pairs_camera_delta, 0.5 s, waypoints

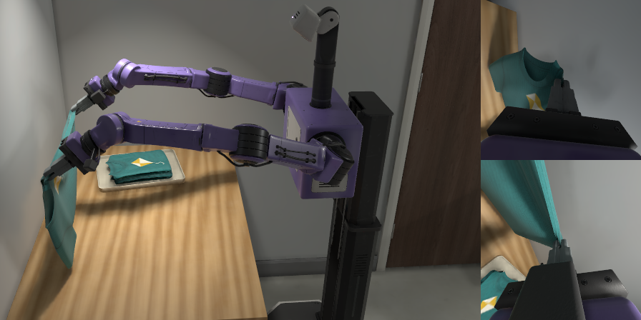R -533 -165 1795, -83 53 17, -55 -71 -44, 4. L -485 33 1412, -83 53 17, -55 -71 -43, 4. Base. Camera 1069, 3 -89 -46

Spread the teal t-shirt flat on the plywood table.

R: position x=+9 y=+9 z=+5 rotation rx=-0.1 ry=+0.2 rz=-0.5 grip=-2 | L: position x=+10 y=+9 z=+5 rotation rx=-0.1 ry=+0.5 rz=-0.9 grip=-4 | base forward=+0 left=+0 turn_left=+0.0
